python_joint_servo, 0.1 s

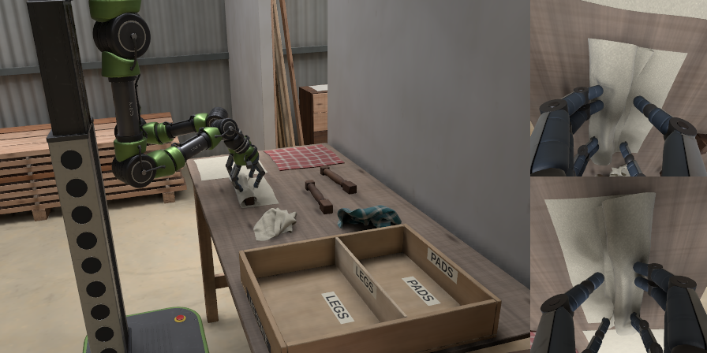R joints -28 -9 113 -16 -65 -148, 442 -46 44, 3 10 -99, -100 0 -3, 41, tips 0 -29 145, 12 28 147, -12 30 147. L joints -24 -9 113 -14 -63 -151, 449 68 43, 4 -10 -99, 100 1 3, 41, tips 0 29 145, 12 -29 146, -12 -28 146. Torso joints 704. Base. Camera 113 -1650 685, 22 91 -35, 97 -25 -4
right.servo_j([-0.492, -0.151, 1.964, -0.272, -1.131, -2.587])
right.gripper.move(0.041)
right.move_thumb(0.000, -0.029, 0.145)
right.move_index(0.012, 0.028, 0.147)
right.move_middle(-0.012, 0.030, 0.147)
left.servo_j([-0.426, -0.165, 1.971, -0.240, -1.103, -2.641])
left.gripper.move(0.041)
left.move_thumb(0.000, 0.029, 0.145)
left.move_index(0.012, -0.029, 0.146)
left.move_middle(-0.012, -0.028, 0.146)
torso.move(0.704)
base.move(0.000, 0.000, 0.000)

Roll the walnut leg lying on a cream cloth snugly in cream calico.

right.servo_j([-0.533, -0.220, 1.997, -0.362, -1.036, -2.505])
right.gripper.move(0.040)
right.move_thumb(0.000, -0.030, 0.145)
right.move_index(0.012, 0.029, 0.147)
right.move_middle(-0.012, 0.029, 0.147)
left.servo_j([-0.469, -0.228, 1.995, -0.330, -1.003, -2.557])
left.gripper.move(0.040)
left.move_thumb(0.000, 0.030, 0.145)
left.move_index(0.012, -0.028, 0.146)
left.move_middle(-0.012, -0.029, 0.146)
